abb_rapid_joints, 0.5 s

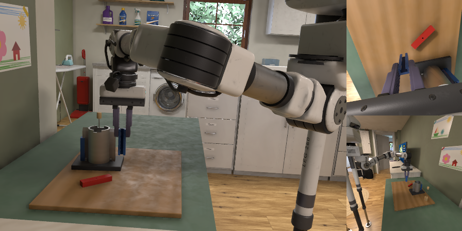R joints -31 105 84 112 74 90 16, 644 -200 147, 0 0 -100, 99 -13 0, 18. Torso joints 632. Base. Camera 671 621 372, -19 -96 -21, -98 18 5
MoveAbsJ [-31.3,104.9,83.6,111.6,73.9,90.4,16.1], vmax, fine, tool0;
g_MoveTo 18.1;
Set_torso [631.9];
Set_base [0.0,0.0,0.0];

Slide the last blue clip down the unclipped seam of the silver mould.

MoveAbsJ [-21.1,102.3,79.2,102.8,75.5,97.6,74.0], vmax, fine, tool0;
g_MoveTo 0.1;
